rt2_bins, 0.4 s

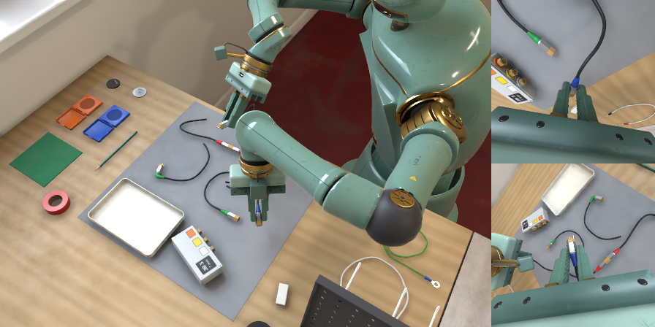R 596 153 153, 44 47 -76, 42 -86 -29, 13. L 542 353 67, -3 32 -95, -100 2 3, 13. Camera 594 825 885, -3 -60 -80, -100 5 0

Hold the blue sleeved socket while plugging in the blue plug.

0 130 124 129 143 138 137 255 140 115 143 103 141 179 255
